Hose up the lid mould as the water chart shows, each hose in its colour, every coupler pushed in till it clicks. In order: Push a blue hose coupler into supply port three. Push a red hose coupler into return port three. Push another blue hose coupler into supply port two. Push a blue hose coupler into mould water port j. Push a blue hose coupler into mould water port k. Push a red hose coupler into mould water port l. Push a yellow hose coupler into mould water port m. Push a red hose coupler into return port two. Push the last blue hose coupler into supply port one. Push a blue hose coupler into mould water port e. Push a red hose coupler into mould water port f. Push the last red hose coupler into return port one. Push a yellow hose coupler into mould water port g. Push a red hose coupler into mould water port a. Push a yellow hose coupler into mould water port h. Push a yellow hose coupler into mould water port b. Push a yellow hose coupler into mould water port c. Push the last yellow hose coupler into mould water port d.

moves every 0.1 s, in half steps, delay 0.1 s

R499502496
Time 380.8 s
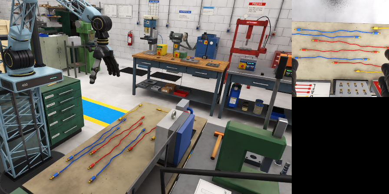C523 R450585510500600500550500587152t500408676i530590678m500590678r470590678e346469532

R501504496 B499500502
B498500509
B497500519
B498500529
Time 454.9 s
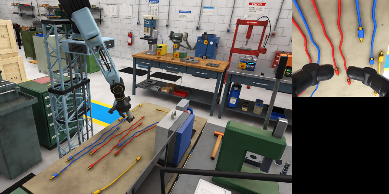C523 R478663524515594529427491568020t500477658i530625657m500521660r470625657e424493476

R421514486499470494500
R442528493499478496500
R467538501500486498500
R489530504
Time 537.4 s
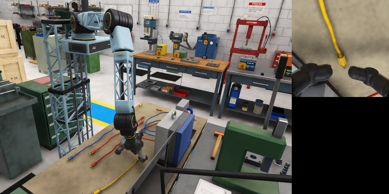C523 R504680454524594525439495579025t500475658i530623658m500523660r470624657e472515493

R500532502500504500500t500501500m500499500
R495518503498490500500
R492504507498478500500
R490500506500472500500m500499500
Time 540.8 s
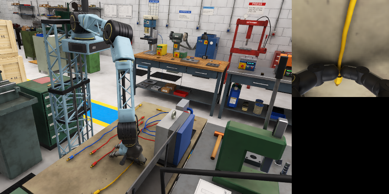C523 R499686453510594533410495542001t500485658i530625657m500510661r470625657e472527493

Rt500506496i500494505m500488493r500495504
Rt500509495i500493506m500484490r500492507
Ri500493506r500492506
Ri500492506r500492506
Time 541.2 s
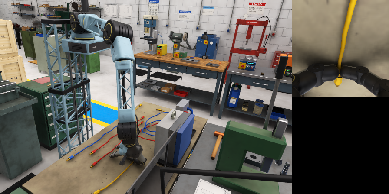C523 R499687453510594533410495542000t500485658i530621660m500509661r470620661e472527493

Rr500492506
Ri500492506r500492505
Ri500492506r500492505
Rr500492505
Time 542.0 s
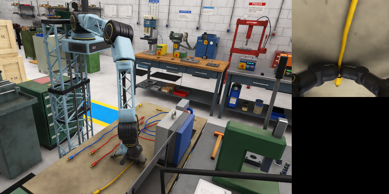C523 R498686453509594533410494542000t500486658i530617664m500508661r470601674e473527494

R498436502500516500500i500492505m500486491
R495424503501528504500t500506497i500492505m500490494
R497424505501534506500i500492505e501420506
R498430508503536507500t500507496i500492504m500488493e497428505
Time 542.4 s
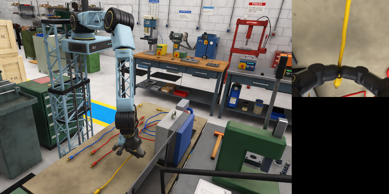C523 R498672454513594531417493556000t500486658i530606671m500508661r470599675e473514494

R496436509505536507500t500508496m500487492
R493440511505536507500t500509495m500485491
R493448521505536507500i500496502
R492456529505536507500i500495502
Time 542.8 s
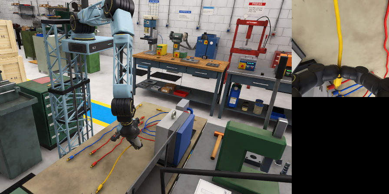C523 R497659456517594529437488576000t500486658i530599674m500508661r470599675e473498496

R487470538505536507500
R486482546505534505500
R488492553507534506500
R491496551507536506500
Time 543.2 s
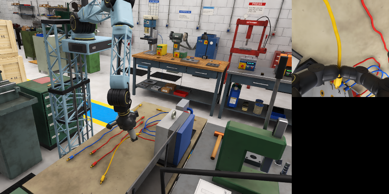C523 R494653465521594527460483590000t500486658i530594676m500508661r470599675e473487500

R496498552505536505500e493474505
R502498554505536503500e493476505
R511502552507536504500e497484505
R520506548507536504500e503490507
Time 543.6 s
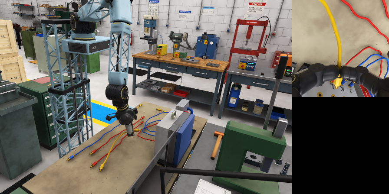C523 R494653476526594524488478597000t500486658i530594676m500508661r470599675e472481502

R529520535506536501500
R534536520506536501500
R536548504508536502500
R537554490508536502500
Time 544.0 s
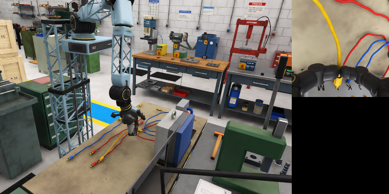C523 R501659483531593521515473595000t500486658i530594676m500508661r470599675e473483502

R538560486506532501500
R537562482504528499500
R533554483502518498500
R526544485500508500500
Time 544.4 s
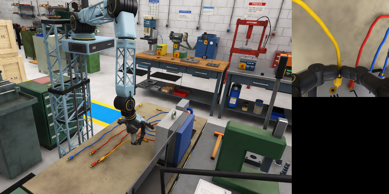C523 R509672479535592518537469587000t500486658i530594676m500508661r470599675e476496500

R516526491498502500500
Re492506492
R498500498
Rt500506497i500499500m500490494
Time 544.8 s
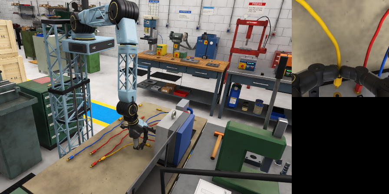C523 R512676478535592517538469587000t500486658i530594676m500508661r470599675e478503499

Rt500505498m500492496
hold
Ri500501500
hold
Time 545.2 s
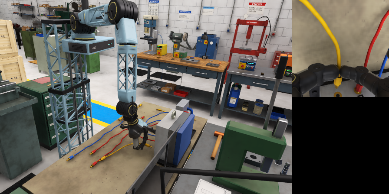C523 R512676477535592517538469587000t500486658i530593676m500508661r470599675e477503499

R506498499
R513496499498502500500
R517494498
R517494498500502498500
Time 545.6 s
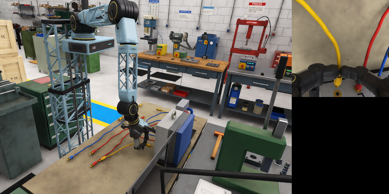C523 R513676477535592516539470587000t500486659i530594676m500508661r470599675e477502499

R517496496
R515496495
R513498497
R509502498
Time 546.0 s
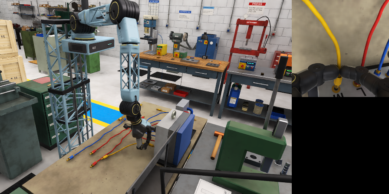C523 R517675476536592517539469587000t500486659i530594676m500508661r470599675e479502500

R507504497
R507504497498502500500
R507502497
R507502497500500500500
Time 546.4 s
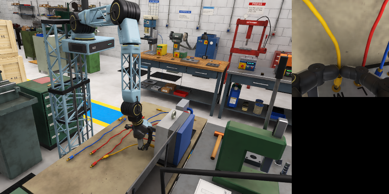C523 R519676476537592516540469587000t500486659i530594676m500508661r470599675e480503501

R507502497
R507500497
R505498497t500506496m500490494
R505498497t500507496m500489493r500500499
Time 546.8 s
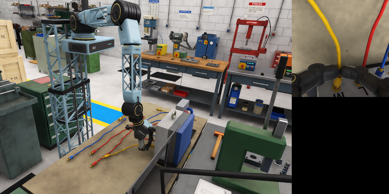C523 R520676475536592516540469587000t500486659i530594676m500508661r470599675e481504501

Rm500487492
Rt500508495m500486491
Rt500509494m500485490r500497501
Rt500510494m500484490
hold
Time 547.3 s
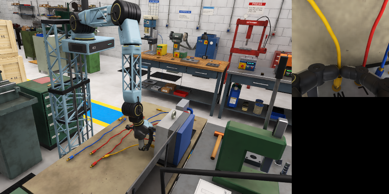C523 R520676475537592516540469587000t500486658i530594676m500508661r470596675e481504501

Rr500498501
R505498497
R507498495
R512498494
R514496493
R514496493
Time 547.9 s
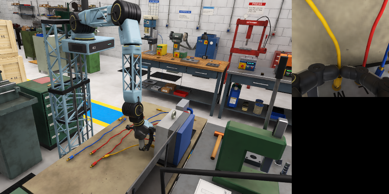C523 R520676475536592516540469587000t500486658i530594676m500508661r470595676e481504502

R516496491
R519496490
R521496488
R523496487
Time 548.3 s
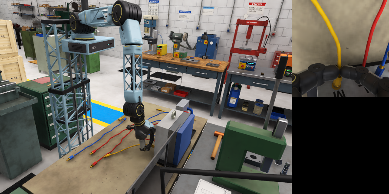C523 R521676475536592516540469586000t500486658i530594676m500509661r470594676e482505502

R523498489
R525496489
hold
hold
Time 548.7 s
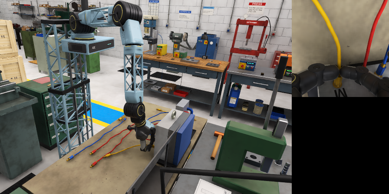C523 R522676474536592516540469586000t500486658i530594676m500509661r470594676e483505503

hold
hold
hold
hold
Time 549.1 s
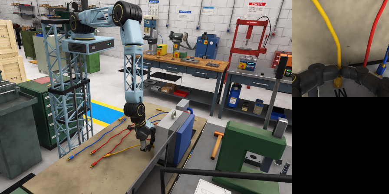C523 R522676474536592516540469586000t500486658i530594676m500509661r470594676e483505503

hold
hold
hold
hold
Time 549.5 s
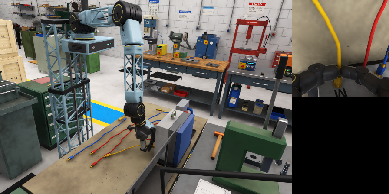C523 R522676474536592516540469586000t500486658i530594676m500509661r470594676e483505503

hold
hold
R513498495
R506498501
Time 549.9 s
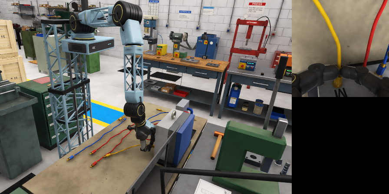C523 R522676474536592516540469586000t500486658i530594676m500509661r470594676e483505503

R504500501t500505496i500508496m500490493r500508496
Rt500498499i500520489m500503497r500520489
Rt500492499i500520488m500511499r500519489
Rt500492500i500516490m500513500r500520487
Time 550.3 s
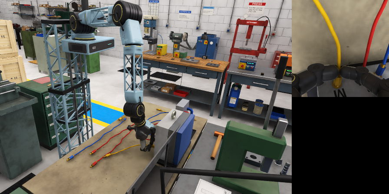C523 R522676474537592516540469587001t500485658i530606670m500509659r470606670e482505502

Rt500491501i500515489m500511501r500515489
Rt500493501m500505500
Rt500496501m500501500
R498494502t500499500r500502498
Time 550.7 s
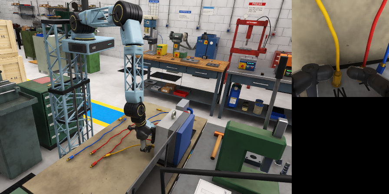C523 R523676474537592516540469587022t500476658i530623658m500521660r470623659e482505503

R493472505t500502500
R488448508500498500500t500502500
R482430516498486500500r500503497e492430510
R477426528496474501500r500503497e492424517
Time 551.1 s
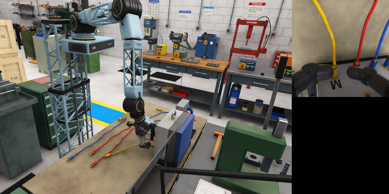C523 R521668475536592516538470587021t500477658i530624657m500521660r470622659e482499503

R476436542496468501500e497432522
R478454554496466501500e501444523
R480470561494464499500e502458519
R482480564494464499500e502468517
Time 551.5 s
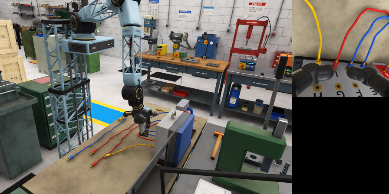C523 R516656485532593520516474595020t500477658i530624657m500521660r470622659e480484507

R482488564496466499500
R484492562496466499500
R485494560494464499500
R485494558495464497500
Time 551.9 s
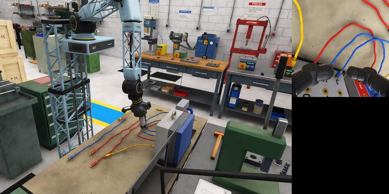C523 R512653498527593523490479597020t500477658i530624657m500521660r470622659e480478510

R485498558497466497500
R485500556497466497500
R487500557497466497500
R485500556497466495500
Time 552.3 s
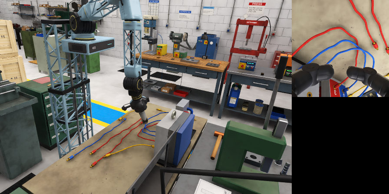C523 R509653511523594526464483592020t500477658i530624657m500521660r470622659e480475511

R485500558497466495500e491494494
R485502558497466495500
R486504561497466495500
R486506564497466495500
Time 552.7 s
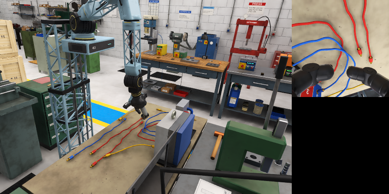C523 R505653524518594529441487579020t500477658i530624657m500521660r470622659e478474510

R486510564497466493500
R486518564497466493500
R489536557497466493500
R493552550499468494500
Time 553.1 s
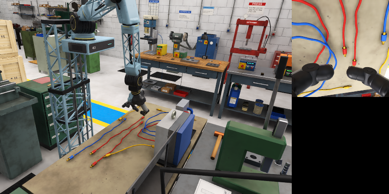C523 R502657538515594530421492561020t500477658i530624657m500521660r470622659e476477506

R499560533501476496500
R501556515500486498500
R501534504498494498500
hold
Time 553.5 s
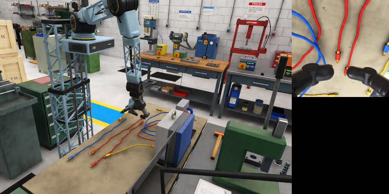C523 R502669544512594532412494548020t500477658i530624657m500521660r470622659e477491502

R498500498500500500500
hold
hold
R505528507
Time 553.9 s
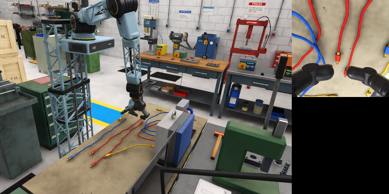C523 R502670544512594532412495548020t500477658i530624657m500521660r470622659e476492500

R511556515
R513566517
R510562512500502500500
R503548507
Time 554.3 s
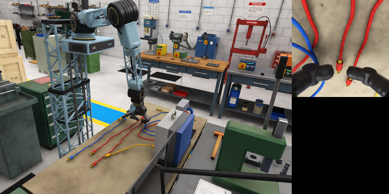C523 R504681547511594533412494548020t500477658i530624657m500521660r470622659e477503498

R500534500
R500518498
hold
Ri500499501
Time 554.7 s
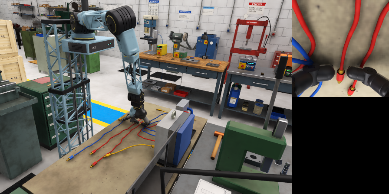C523 R505686547512594532412495548019t500478657i530627655m500521660r470622659e476511496

hold
hold
Rt500498502i500498501
hold
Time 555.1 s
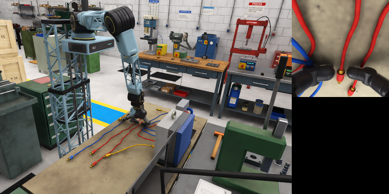C523 R505686547512594532412495548019t500478657i530627654m500521660r470622659e474512495

Ri500497503
Rt500498502i500496503
Rt500497502i500496504
R497510497i500494505
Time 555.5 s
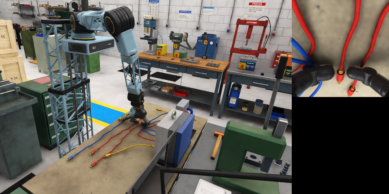C523 R504686547512594532412495548019t500478657i530627655m500521660r470622659e474512495

R493514494t500499501i500495505r500502498
R492514492t500504501i500497503m500496500
Rt500505500i500498502m500495500
Rr500503497
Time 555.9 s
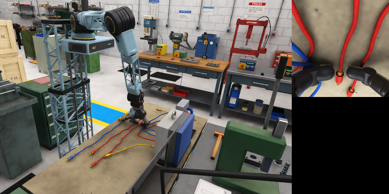C523 R504687546512594532412495548017t500479657i530627654m500519660r470621660e474512495

Rt500504500m500495500
Rm500495500
Rm500495500
Rt500503500m500495500
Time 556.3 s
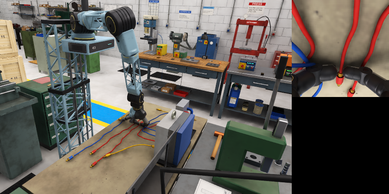C523 R504687546512594532413494548007t500483657i530628654m500513660r470621660e475512496

Rt500504500m500495500
Rm500495500
Rt500499500m500495500
Rt500500501m500499499
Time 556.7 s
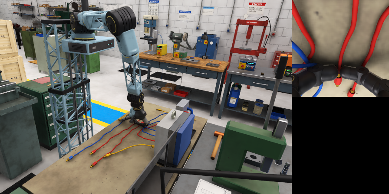C523 R504687546512594532413494548001t500484658i530628654m500509660r470621661e476512496

Rt500504498i500494506m500494496r500502498
Rt500508497i500493506m500489493r500498501
Rt500510495m500486491r500494504
Ri500492507m500487492r500493505
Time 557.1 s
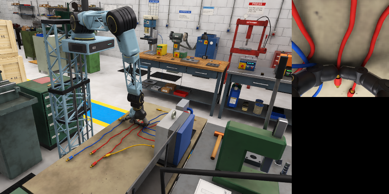C523 R504687546511594532413494548000t500484657i530627654m500507659r470617663e476512496

Rr500495503
Rr500498501
Rr500501499
Rr500503498
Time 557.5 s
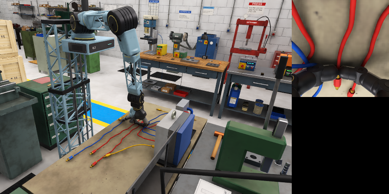C523 R504687546511594532413494548000t500484657i530627655m500507659r470605672e477511497

R497492503
R501468506500502498500
R506444512500512500500i500493506m500487492
R508426512499526504500t500510495i500492506e440454464
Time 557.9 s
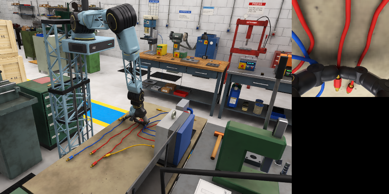C523 R504683547512594532413494550000t500485657i530621660m500507660r470605672e476509497

R508422510501534506500i500492506r500503498e435452463
R510426508503536507500i500492506e438460468
R511434505503536507500i500492505m500486491e446464476
R511438498503536507500i500492505
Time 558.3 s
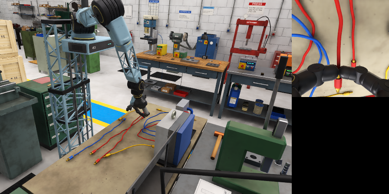C523 R506666549515595529429490570000t500485658i530612667m500507660r470605673e462499489

R511444488505536507500i500492505
R513450478505536507500i500492505
R515458469505536507500t500508496i500492505m500489493r500504497
R515466460505534505500t500505498i500496502m500492496r500506496e481464502
